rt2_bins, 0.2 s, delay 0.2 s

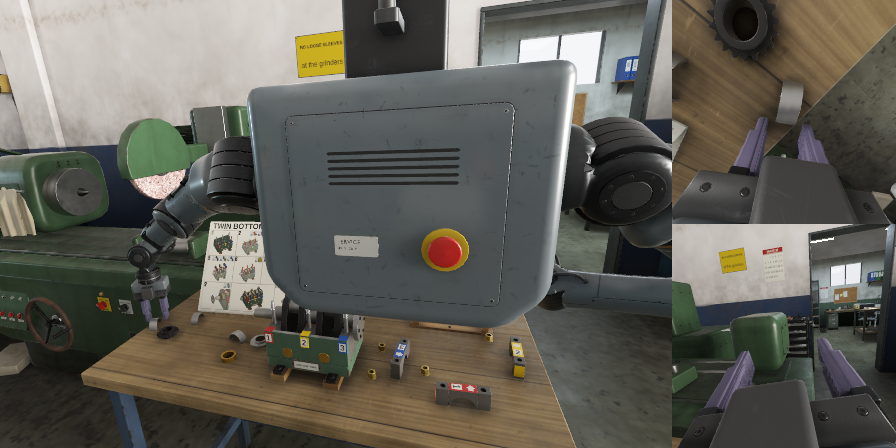R 535 -207 1113, 97 16 19, 14 -98 10, 80. L 332 795 817, 0 0 -100, -48 88 0, 40. Base. Camera -452 -49 1370, 92 28 -28, 28 -96 -5

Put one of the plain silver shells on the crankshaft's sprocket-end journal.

0 128 128 128 128 128 128 38 128 128 128 128 128 128 255 128 128 128
